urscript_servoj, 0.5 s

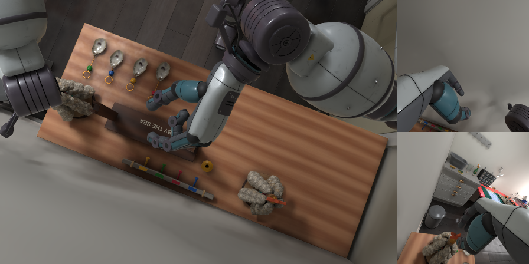R joints 132 45 -132 92 89 -99 149, 701 -437 312, 0 0 -100, -36 -93 0, 24, tips 21 36 153, 33 80 155, 10 80 155. L joints 85 28 -51 121 35 -86 114, 695 -86 551, 33 -74 -59, -92 -40 -1, 20, tips 22 -30 154, 23 -87 155, 9 -54 93. Torso joints 524. Base. Camera 730 10 1166, -7 -3 -100, -36 93 0
servoj([2.3115, 0.7930, -2.3092, 1.5985, 1.5573, -1.7361, 2.6059]) # right
rq_move(204) # right
set_thumb([0.021, 0.036, 0.153]) # right
set_index([0.033, 0.080, 0.155]) # right
set_middle([0.010, 0.080, 0.155]) # right
servoj([1.4895, 0.4811, -0.8968, 2.1188, 0.6096, -1.4959, 1.9909]) # left
rq_move(211) # left
set_thumb([0.022, -0.030, 0.154]) # left
set_index([0.023, -0.087, 0.155]) # left
set_middle([0.009, -0.054, 0.093]) # left
set_torso([0.524])
set_base([0.000, 0.000, 0.0000])

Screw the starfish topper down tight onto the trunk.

servoj([2.2778, 0.9978, -2.1854, 1.8375, 1.1366, -1.5577, 2.0661]) # right
rq_move(205) # right
set_index([0.033, 0.079, 0.155]) # right
servoj([1.4847, 0.4801, -0.9005, 2.1171, 0.6061, -1.4938, 1.9920]) # left
rq_move(212) # left
set_index([0.023, -0.086, 0.155]) # left
set_torso([0.525])
set_base([0.000, 0.000, -0.0003])
